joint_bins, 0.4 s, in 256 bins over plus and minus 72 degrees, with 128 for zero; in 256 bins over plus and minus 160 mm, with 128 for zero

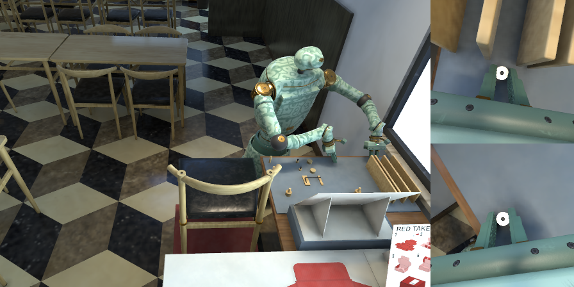R joints 76 12 -83 102 68 -88 -112, 497 85 778, 35 36 -86, 73 -68 1, 21. L joints 58 55 -51 102 78 -75 -142, 602 290 779, 47 -19 -86, -38 -92 0, 19. Torso joints 208. Base. Camera 1349 -1177 1976, -68 36 -65, 43 90 5

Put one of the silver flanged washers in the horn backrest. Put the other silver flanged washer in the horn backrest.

130 128 129 129 130 126 129 0 130 129 128 129 130 126 129 0 128 128 128 128
